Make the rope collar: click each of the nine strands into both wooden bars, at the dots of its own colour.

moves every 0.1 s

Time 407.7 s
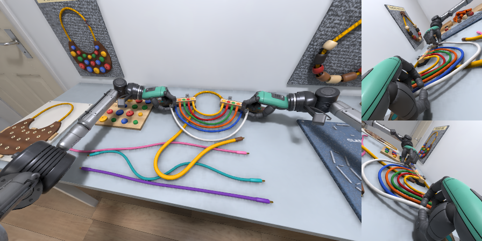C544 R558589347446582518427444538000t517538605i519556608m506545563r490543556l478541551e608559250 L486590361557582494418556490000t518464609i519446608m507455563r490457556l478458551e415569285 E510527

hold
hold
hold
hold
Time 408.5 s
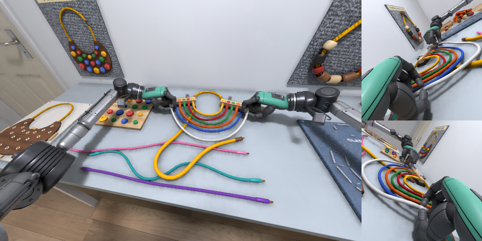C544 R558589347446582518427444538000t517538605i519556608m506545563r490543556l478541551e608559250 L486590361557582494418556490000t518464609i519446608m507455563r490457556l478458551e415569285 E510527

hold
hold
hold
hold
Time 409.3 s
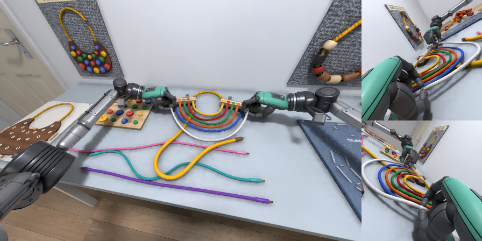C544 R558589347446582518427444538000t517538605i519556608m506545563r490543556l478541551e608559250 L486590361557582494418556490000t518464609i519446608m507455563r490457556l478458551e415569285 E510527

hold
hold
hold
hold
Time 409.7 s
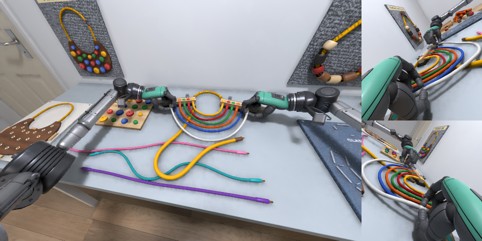C544 R558589347446582518427444538000t517538605i519556608m506545563r490543556l478541551e608559250 L486590361557582494418556490000t518464609i519446608m507455563r490457556l478458551e415569285 E510527

hold
hold
hold
hold
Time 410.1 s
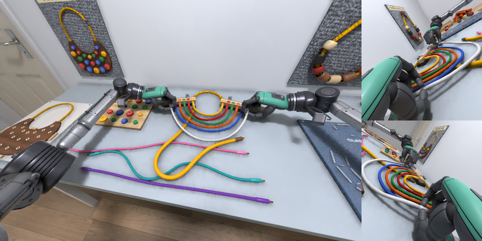C544 R558589347446582518427444538000t517538605i519556608m506545563r490543556l478541551e608559250 L486590361557582494418556490000t518464609i519446608m507455563r490457556l478458551e415569285 E510527

hold
hold
hold
hold
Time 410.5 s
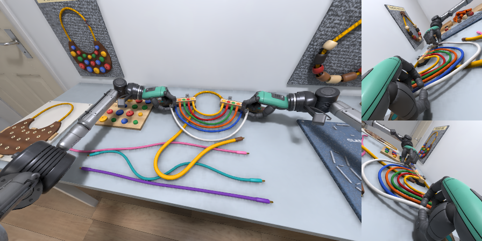C544 R558589347446582518427444538000t517538605i519556608m506545563r490543556l478541551e608559250 L486590361557582494418556490000t518464609i519446608m507455563r490457556l478458551e415569285 E510527

hold
hold
hold
hold
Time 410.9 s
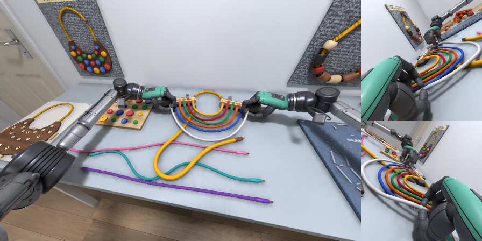C544 R558589347446582518427444538000t517538605i519556608m506545563r490543556l478541551e608559250 L486590361557582494418556490000t518464609i519446608m507455563r490457556l478458551e415569285 E510527

hold
hold
hold
hold
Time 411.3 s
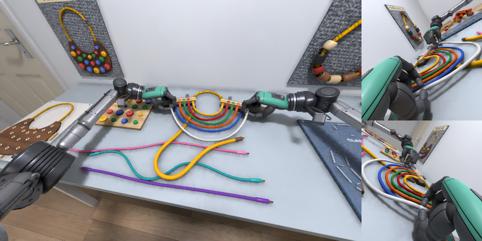C544 R558589347446582518427444538000t517538605i519556608m506545563r490543556l478541551e608559250 L486590361557582494418556490000t518464609i519446608m507455563r490457556l478458551e415569285 E510527

hold
hold
hold
hold
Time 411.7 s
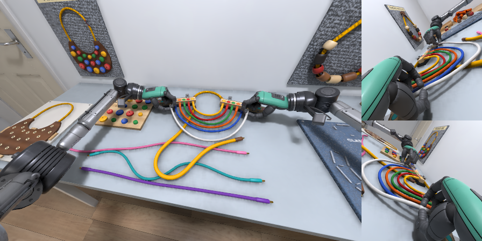C544 R558589347446582518427444538000t517538605i519556608m506545563r490543556l478541551e608559250 L486590361557582494418556490000t518464609i519446608m507455563r490457556l478458551e415569285 E510527

hold
hold
hold
hold
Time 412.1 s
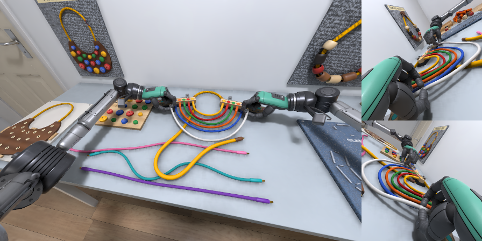C544 R558589347446582518427444538000t517538605i519556608m506545563r490543556l478541551e608559250 L486590361557582494418556490000t518464609i519446608m507455563r490457556l478458551e415569285 E510527

hold
hold
hold
hold
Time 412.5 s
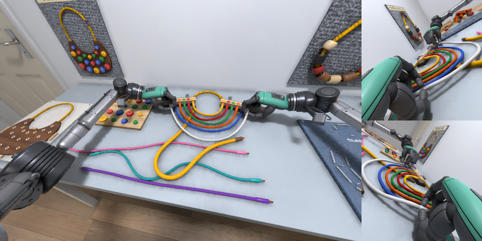C544 R558589347446582518427444538000t517538605i519556608m506545563r490543556l478541551e608559250 L486590361557582494418556490000t518464609i519446608m507455563r490457556l478458551e415569285 E510527

hold
hold
hold
hold
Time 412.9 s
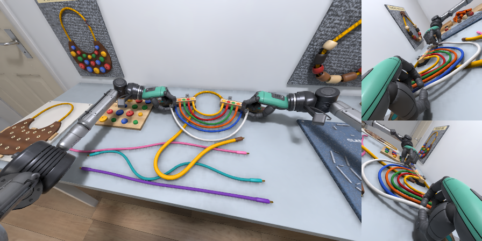C544 R558589347446582518427444538000t517538605i519556608m506545563r490543556l478541551e608559250 L486590361557582494418556490000t518464609i519446608m507455563r490457556l478458551e415569285 E510527

hold
hold
hold
hold
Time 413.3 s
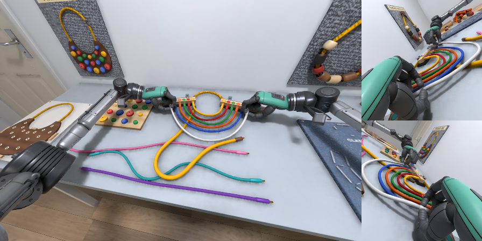C544 R558589347446582518427444538000t517538605i519556608m506545563r490543556l478541551e608559250 L486590361557582494418556490000t518464609i519446608m507455563r490457556l478458551e415569285 E510527

hold
hold
hold
hold
